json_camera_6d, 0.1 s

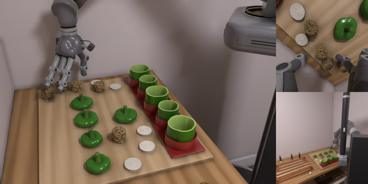R -253 -61 1102, 0 87 49, -45 43 -78, 91, tips 0 -59 175, 30 122 159, 0 56 178, -30 123 158. Base. Camera 569, -1 -87 -50
{"arm": {"position": [-0.253, -0.061, 1.102], "rotation": [0.893, 0.218, -0.393, -0.449, 0.435, -0.780], "gripper": 0.091, "thumb": [0.000, -0.059, 0.175], "index": [0.030, 0.122, 0.159], "middle": [0.000, 0.056, 0.178], "ring": [-0.030, 0.123, 0.158]}, "base": [0.000, 0.000, 0.000]}

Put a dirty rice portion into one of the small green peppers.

{"arm": {"position": [-0.252, -0.054, 1.106], "rotation": [0.893, 0.218, -0.393, -0.449, 0.435, -0.781], "gripper": 0.079, "thumb": [0.000, -0.050, 0.175], "index": [0.030, 0.126, 0.156], "middle": [0.000, 0.047, 0.178], "ring": [-0.030, 0.125, 0.157]}, "base": [0.000, 0.000, 0.000]}
